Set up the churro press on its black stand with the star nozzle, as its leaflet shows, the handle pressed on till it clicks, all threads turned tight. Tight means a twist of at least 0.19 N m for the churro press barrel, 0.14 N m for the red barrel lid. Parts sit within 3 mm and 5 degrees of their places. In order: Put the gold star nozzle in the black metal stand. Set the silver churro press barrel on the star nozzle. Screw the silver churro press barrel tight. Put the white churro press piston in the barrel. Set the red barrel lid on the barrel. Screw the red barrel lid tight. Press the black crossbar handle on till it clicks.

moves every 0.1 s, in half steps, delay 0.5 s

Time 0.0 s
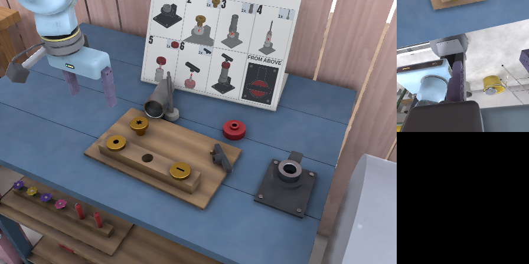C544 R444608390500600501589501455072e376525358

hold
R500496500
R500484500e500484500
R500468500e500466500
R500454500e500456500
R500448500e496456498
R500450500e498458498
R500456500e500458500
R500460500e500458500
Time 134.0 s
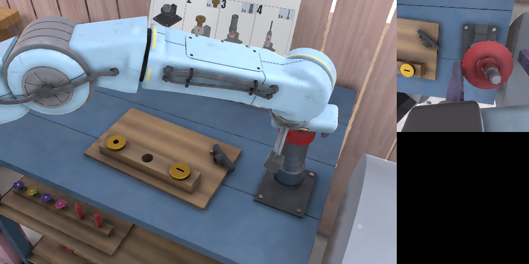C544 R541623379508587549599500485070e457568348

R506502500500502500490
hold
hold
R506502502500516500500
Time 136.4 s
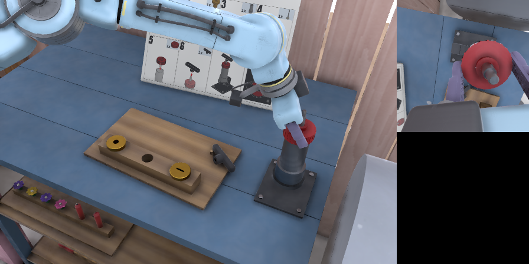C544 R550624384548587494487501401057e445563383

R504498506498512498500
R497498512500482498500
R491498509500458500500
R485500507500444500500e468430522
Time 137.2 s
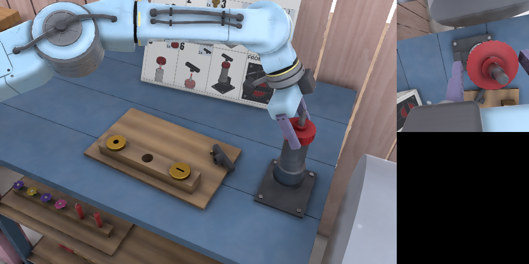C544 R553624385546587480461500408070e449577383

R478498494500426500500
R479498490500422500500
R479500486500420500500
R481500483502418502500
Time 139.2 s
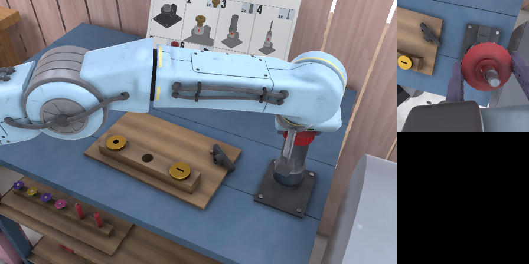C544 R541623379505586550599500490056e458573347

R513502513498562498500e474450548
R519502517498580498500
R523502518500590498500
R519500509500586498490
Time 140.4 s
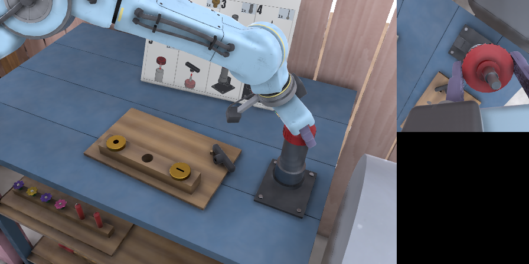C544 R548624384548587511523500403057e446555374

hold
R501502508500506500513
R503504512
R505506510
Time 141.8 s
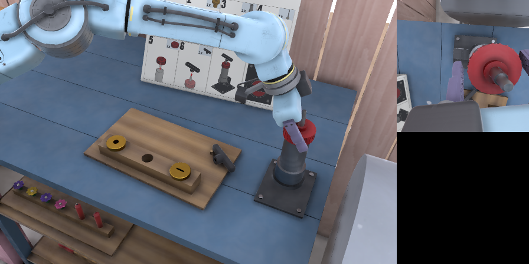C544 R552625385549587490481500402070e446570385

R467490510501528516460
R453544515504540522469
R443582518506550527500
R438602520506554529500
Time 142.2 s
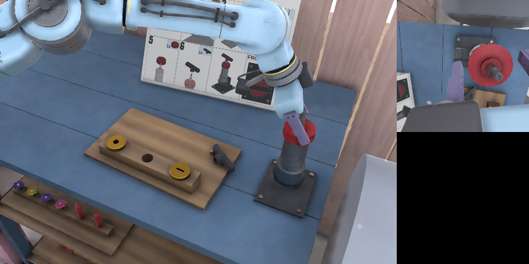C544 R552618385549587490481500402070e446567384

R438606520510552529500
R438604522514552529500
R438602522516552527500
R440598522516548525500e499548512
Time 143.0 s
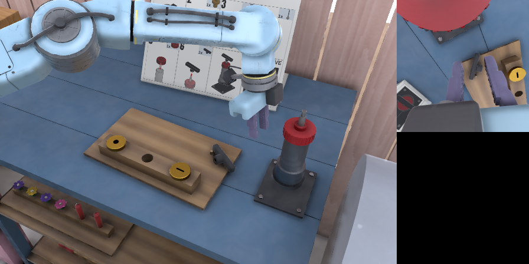C544 R531639392506598482427492432028e448582388

R498506502
hold
hold
R500512500
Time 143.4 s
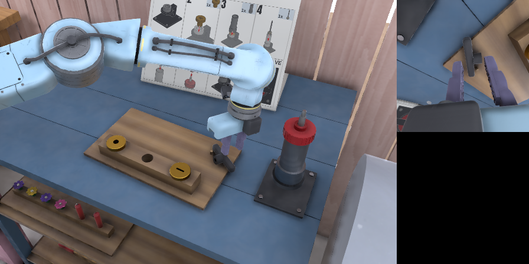C544 R522654396490599491414487452028e447588390

R502526500500502500500
R502540498
R500548498
R498542498
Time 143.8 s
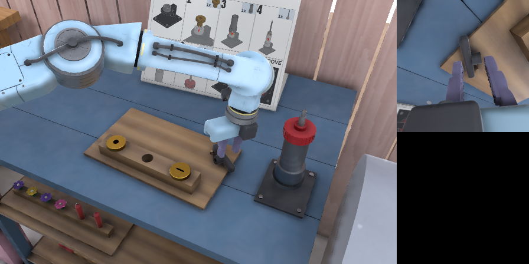C544 R520657397488599494412487455028e447588390

R498532500500500500472
R494516498
R492506497
hold
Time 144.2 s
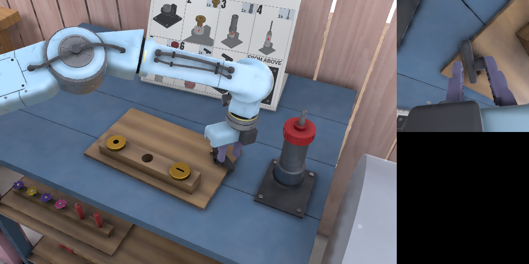C544 R521662396488599494412486455028e448592390

hold
R496490498
R496468498500500500500
R506432496507496490500
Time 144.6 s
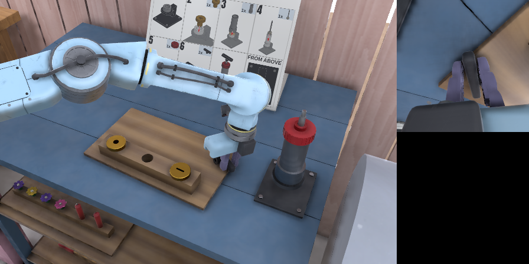C544 R520668396488599494411487456015e448596389

R514408495512490479500
R523398492521484465500
R531396488527480456500e462378505
R535390487534478450500e465378483
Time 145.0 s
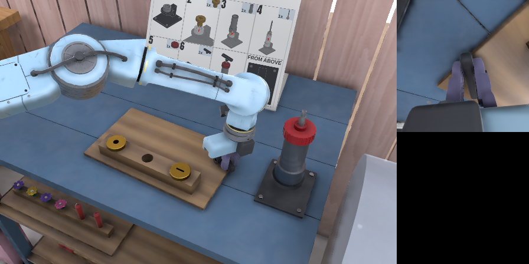C544 R520668396488599494411487456014e448594390

R537384487538476447500
R535380487542476449500
R535376485544476449500
R537384485548474453500e502428396
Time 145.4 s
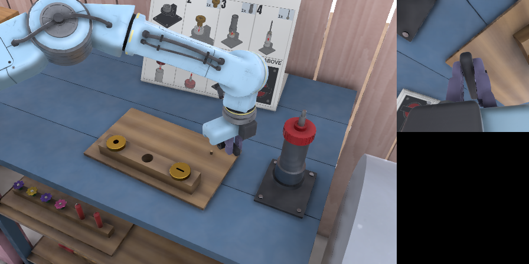C544 R523650395504600503414505449013e443575394

R539394483549474455500e516462397
R546416477551474458500e534498398
R554434468555474458500e550532397
R561462460557474462500
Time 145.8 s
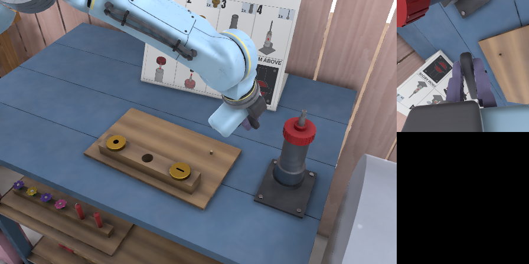C544 R530625392538587533434550444013e437549384

R563488457555476466500
R553502456546482473500
R539510463534486480500
R522510480521492489500
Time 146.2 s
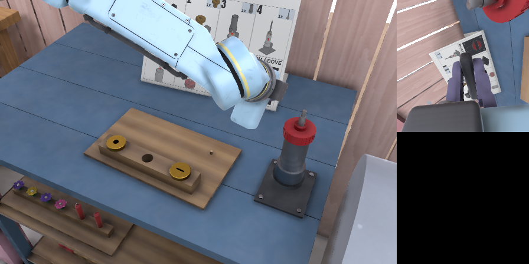C544 R540601387553547570472588462013e443541357

hold
R500502500502498500500
hold
hold
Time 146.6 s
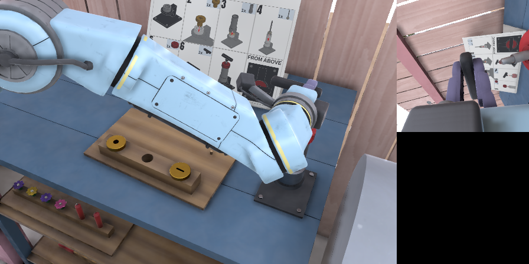C544 R552598378548507588497600494013e455563341

R500504500
R502506498500502500500
R504510496
R502510498
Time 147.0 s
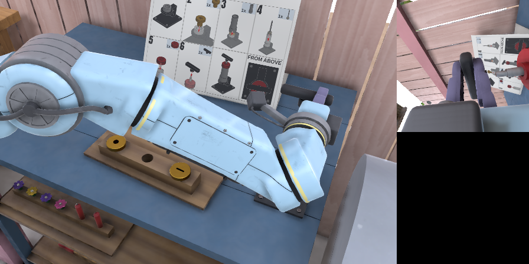C544 R554599376545500589500600500013e457567339

R500512500
R500512500
R500512500
R500512500
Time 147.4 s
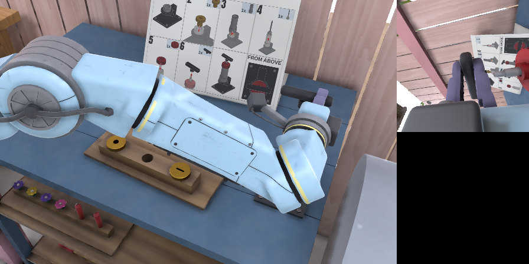C544 R554600376546500589500600500013e457567339

R500510500
hold
hold
hold
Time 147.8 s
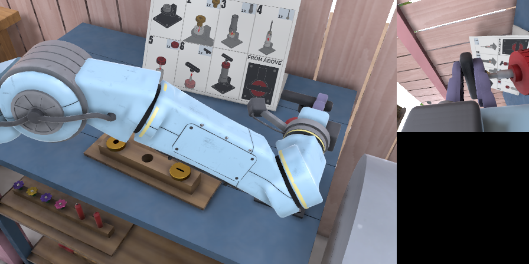C544 R555602376546500589500600500013e457569339

R500508500
R500516500
R500518500
R498520500
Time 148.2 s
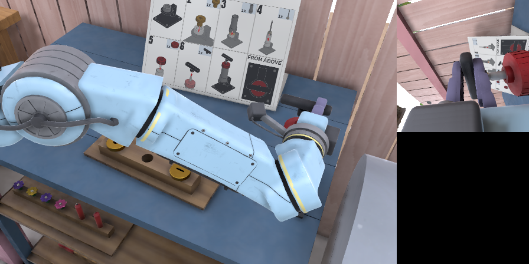C544 R555604376546500589500600500013e458570339

R500522500
R500524500
hold
hold
R500512500
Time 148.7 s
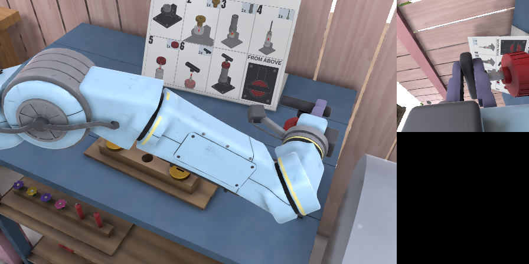C544 R555605375546499589501600501013e458571338

R500504500496500502514
R500502500
hold
hold
hold
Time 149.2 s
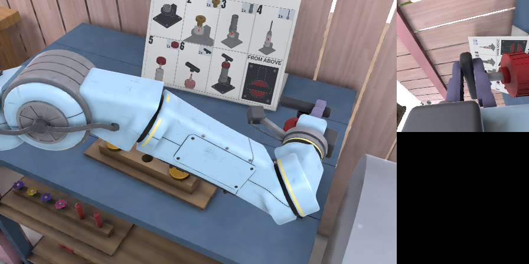C544 R555605375546499589501600501013e458571338

R500500500
R498496496
R493496483
R484496469
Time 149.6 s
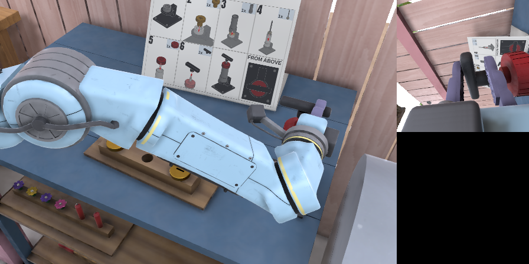C544 R555605376546500589500600500028e458571338

R474490450
R466480437
R470482444e490468477
R479488460
R491494483500498500500
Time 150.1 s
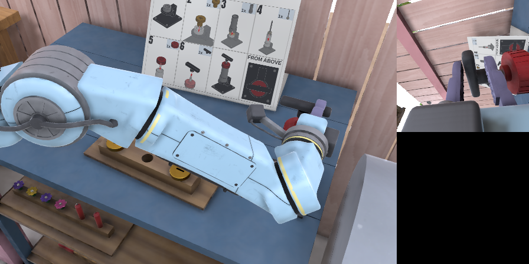C544 R554604374546500589500600499028e457569338

hold
hold
R500500500
hold
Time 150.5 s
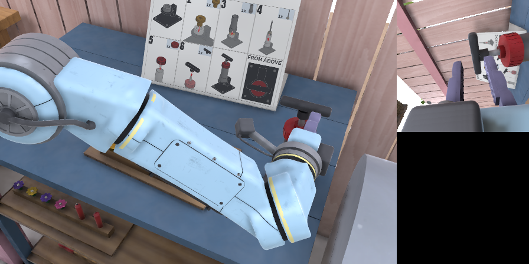C544 R547601361546500589500600499028e454561332

R500500500
hold
hold
hold
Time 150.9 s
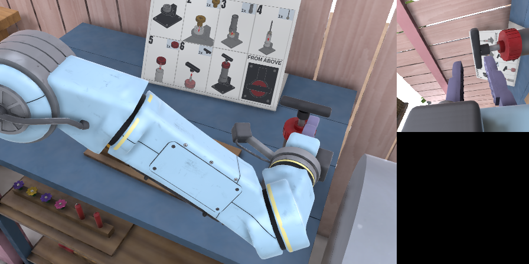C544 R547601360546500589500600499028e454561331

hold
hold
hold
hold
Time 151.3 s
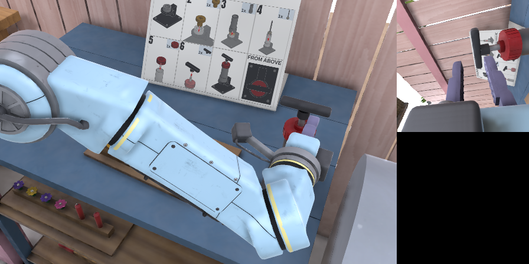C544 R547600360546500589500600499028e454561331

hold
hold
hold
hold
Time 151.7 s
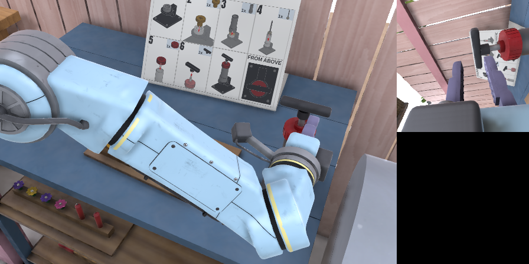C544 R547600360546500589500600499028e454561331

done
